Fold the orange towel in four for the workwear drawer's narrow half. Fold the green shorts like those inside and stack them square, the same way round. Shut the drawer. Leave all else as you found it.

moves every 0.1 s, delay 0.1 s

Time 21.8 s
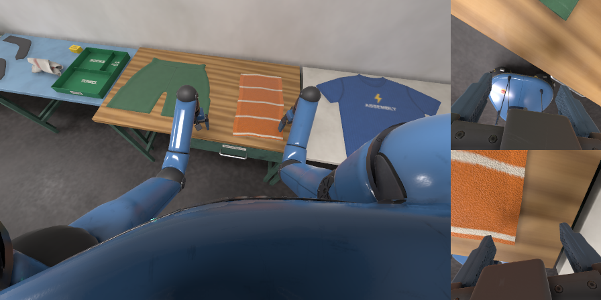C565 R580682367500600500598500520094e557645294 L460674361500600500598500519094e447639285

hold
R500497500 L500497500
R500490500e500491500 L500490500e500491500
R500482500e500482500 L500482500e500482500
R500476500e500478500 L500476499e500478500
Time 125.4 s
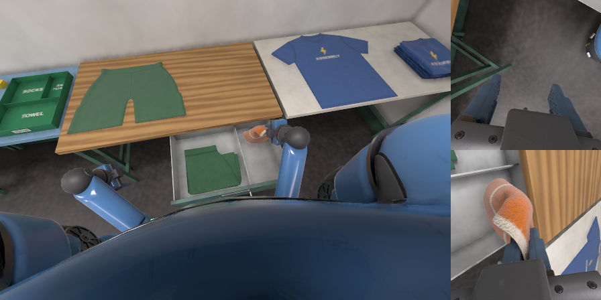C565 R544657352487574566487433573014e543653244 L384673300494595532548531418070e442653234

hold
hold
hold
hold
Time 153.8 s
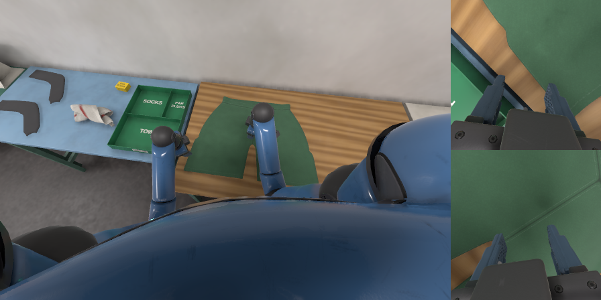C565 R528671357503596528547474584058e542653270 L449674334509595529544523413059e440653246

R483499526499516503500 L500501493499487497496
R483499527500516503500 L500501493498487496500
R482499527500516503496 L500501493498486496500
R483500527500516503500 L501501493498486497500
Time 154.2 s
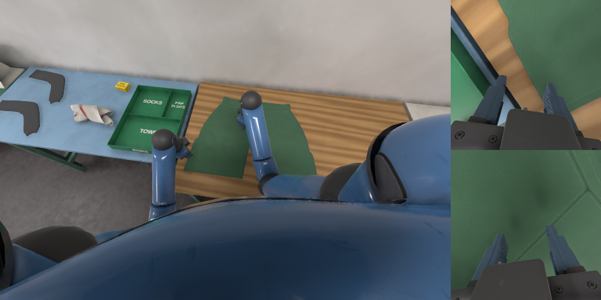C565 R521671369506596526567477570054e538650283 L449674332508595529562518423055e440653243

R483500527500516503500 L501502493497487497500
R483500527500516503500 L501502494497488496500
R483501527500516503500 L501502494497488496497
R483502527500516503500 L501502493497487497500
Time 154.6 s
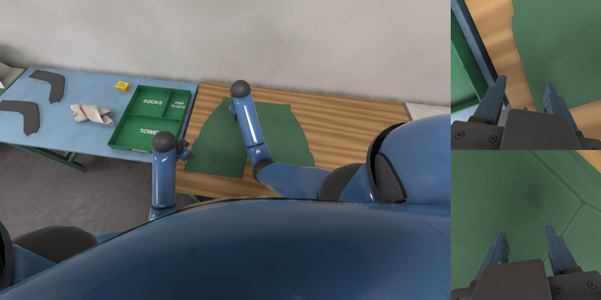C565 R513671381508597523584481551054e532644295 L449675329508596526577511437055e440653242

R483502527501516504497 L502502493497487497500
R484503527501516504500 L502502494497487497500
R484504527500516503500 L502502494497487497495
R484504527500516503500 L502503493497488496500
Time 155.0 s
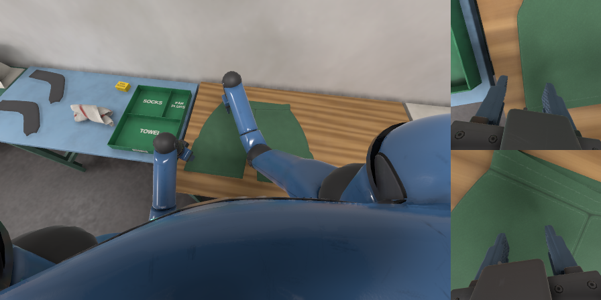C565 R506673394509597521595485529054e527637307 L450676326507597523588505453050e440653240

R484504527501516504500 L502503494497488496500
R483505527501516504500 L502503494497487497500
R483505527501516504497 L502503494497487497500
R486505525500515503500 L502503495497489497500
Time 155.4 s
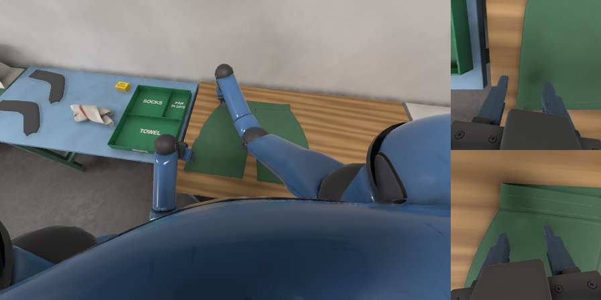C565 R499675406509598519599490504048e522626318 L451678323508598520596499471050e439654239

R488504522500513503500 L502502495497490497497
R491503516501509502500 L502502496498493498497
R494502510501506501500 L501501498499495499500
L501500499
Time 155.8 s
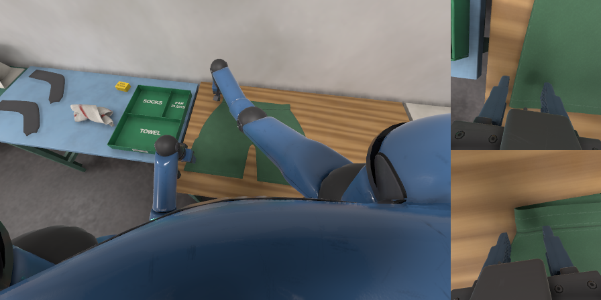C565 R494677414509598518599493487048e518612329 L452679321509598518599494484047e439654238

hold
R500500500500500501500
hold
hold
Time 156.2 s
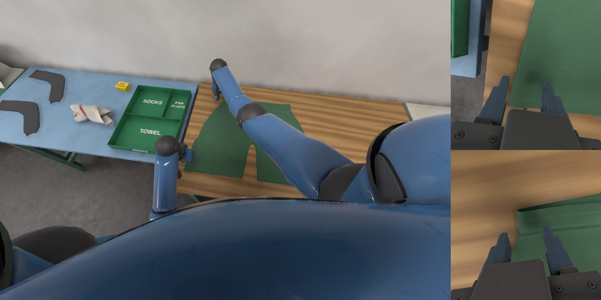C565 R494677415509598518599494485048e517609330 L452679321508598518599494485047e439654238

hold
hold
hold
R500499501
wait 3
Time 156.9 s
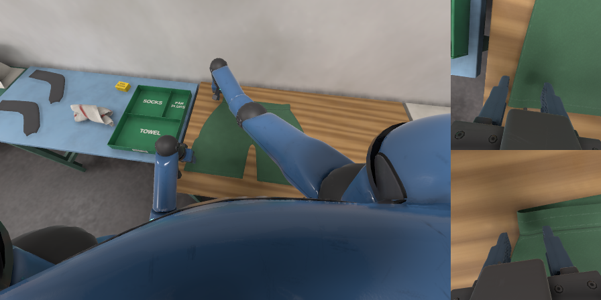C565 R493677415509598518599494485048e517609331 L452679321508598518599494485047e439654238

R500501499 L500501500
R501503499 L500502500
R501505499 L500503499499500500500
R501506500499500500500 L500504499
R501507500 L500506499499500500500
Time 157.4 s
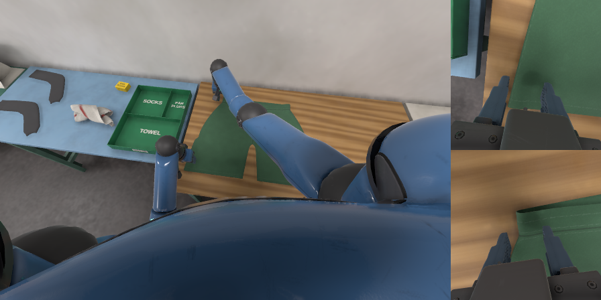C565 R494679415509598518599494485048e517609331 L452680321508598517599494485047e439654238

R502508500 L499507499
R502508500 L499506499499500500500
R501506500 L500505499498500500500
R501505500499500500500 L500504500
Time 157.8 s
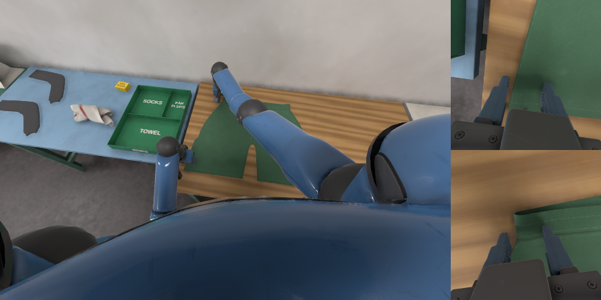C565 R494682415509598517599494485048e517607332 L452682321508598516599494485047e439654237

R501504500 L500502500
R500501500
hold
hold
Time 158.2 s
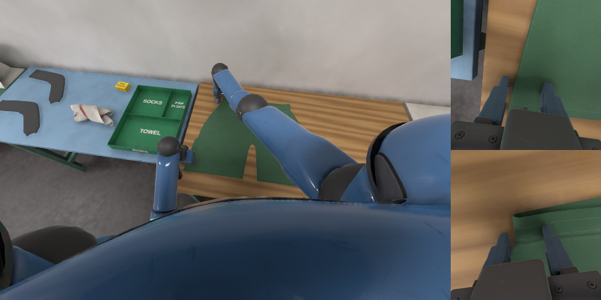C565 R495684415509598516599494485048e517603334 L452684321508599515599494486047e439654238

L500500500
hold
R500501500 L500501500
R500502500 L500502500
R500502501 L500503500
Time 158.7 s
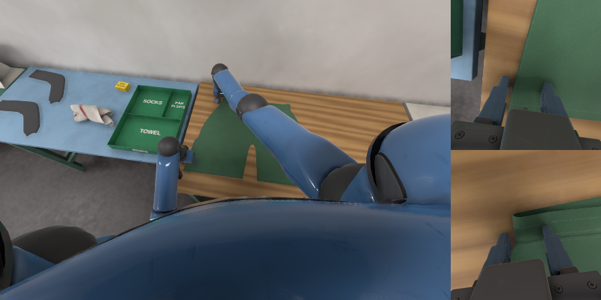C565 R495684415509598516599494485048e516603334 L452684321508599515599494486047e439654238

R501502501 L501503500
R501503500 L501502500
L500502500
L500503500
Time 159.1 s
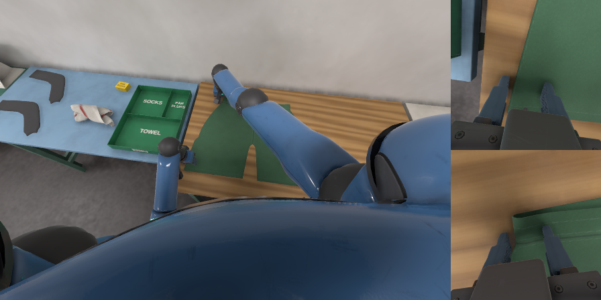C565 R495685416508598516599494485048e516599336 L452685321508599515599494486047e439654238

R501503500500500499495 L500503500500500499497
R501504499
R501504499500500500496
R501504499499500500504
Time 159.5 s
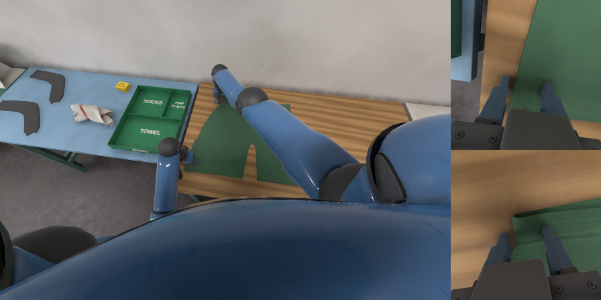C565 R495685416508598517599494485047e516598336 L451685322508598515599494486045e439654238

R502504499500500499510
hold
L501502500499500499500
R500504500500500500497
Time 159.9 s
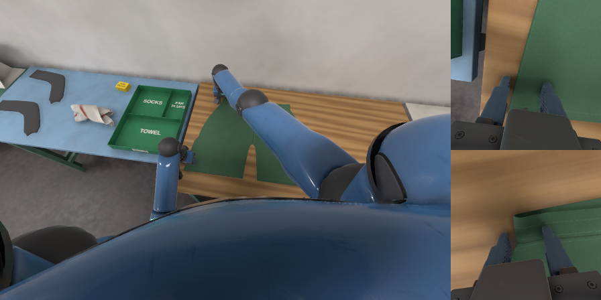C565 R495685416508598517599494485052e516600336 L451685322508598515599494486045e439654238

R499504500
R499504500500500499500
hold
hold
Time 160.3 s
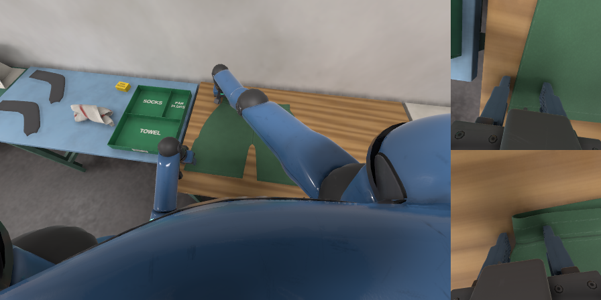C565 R494685416508598517599494486045e516600336 L451685322508599515599494485044e439654238

hold
hold
R501504500500500499494 L501503500500500500496
R501504500501500499490e502514493 L501503500500500499491
R503503500502500499500 L502503500
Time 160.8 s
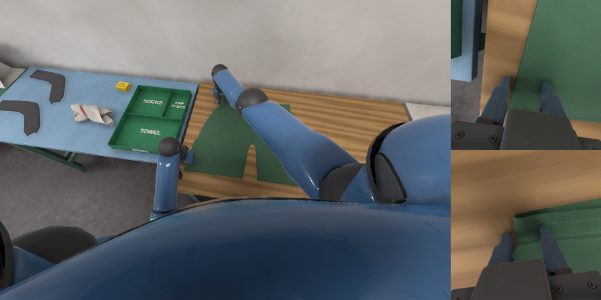C565 R494685416508598517599494486039e516599336 L452685321508599515599494485044e439654238

R503503500502500498496 L503503500499500499488
R504503499502500498500 L504503500499500498500
R504503499502500498495 L504503500499500497490
R504504499 L505503500
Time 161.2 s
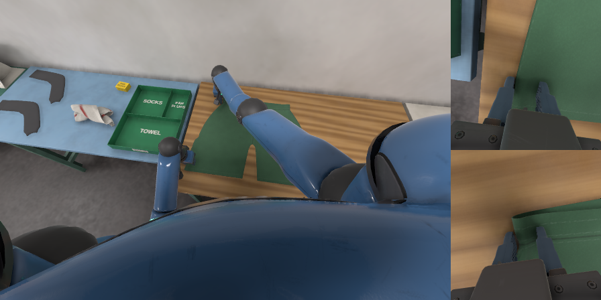C565 R495685416510598520599493486031e517608332 L452685321509599515599494486034e440654238

R504504500500500498496 L505503500500500498497
R505504500499500498500 L505503500500500497500
R505504500499500498494 L505503500499500497494
R506504499499500497500 L506503500499500497500
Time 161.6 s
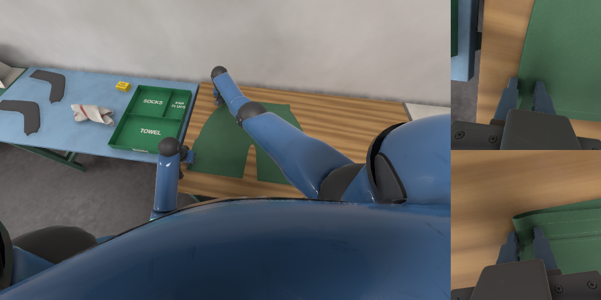C565 R496685416512597521599491486024e517608332 L453685321511598515599491486024e440654238

R506504499499500497495 L506503500499500497494
R506504499499500497500 L505503500500500496500
R506504500500500497495 L505503500500500497496
R507504499 L506503500
